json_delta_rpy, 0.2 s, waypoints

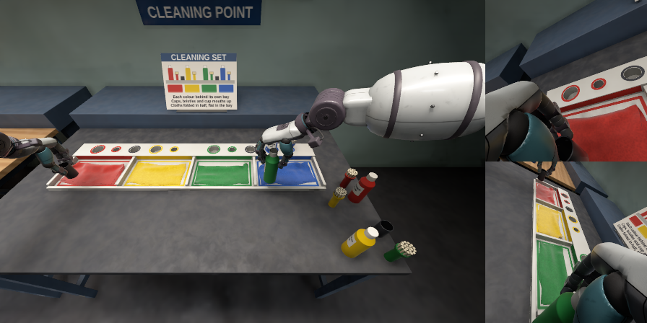R 635 -106 192, 0 0 -100, 48 88 -1, 42, tips 22 26 153, 30 88 154, 6 87 154. L 662 697 136, 0 -1 -100, -93 -37 0, 32, tips 22 -31 153, 30 -83 155, 6 -83 155. Base. Head 0 46. Camera 201 0 635, 70 0 -72, 0 -100 0

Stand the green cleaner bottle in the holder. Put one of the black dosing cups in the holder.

{"right": {"position": {"x": 60.1, "y": 70.0, "z": 0.0}, "rotation": {"roll": 0.0, "pitch": -0.5, "yaw": -2.5}, "grip": 0.23, "thumb": {"thumb_x": 0.9, "thumb_y": 14.4, "thumb_z": -2.8}, "index": {"index_x": -0.4, "index_y": -9.8, "index_z": -1.9}, "middle": {"middle_x": 0.4, "middle_y": -5.6, "middle_z": -1.6}}, "left": {"position": {"x": 50.0, "y": -30.0, "z": 0.0}, "rotation": {"roll": 0.1, "pitch": -0.1, "yaw": 1.5}, "grip": 0.15, "thumb": {"thumb_x": 1.0, "thumb_y": -14.9, "thumb_z": -3.1}, "index": {"index_x": -0.5, "index_y": 10.0, "index_z": -2.4}, "middle": {"middle_x": 0.7, "middle_y": 4.4, "middle_z": -1.0}}, "base": {"forward": 0.1, "left": -0.4, "turn_left": 0.0}, "head": {"pan": 0.1, "tilt": 0.0}}
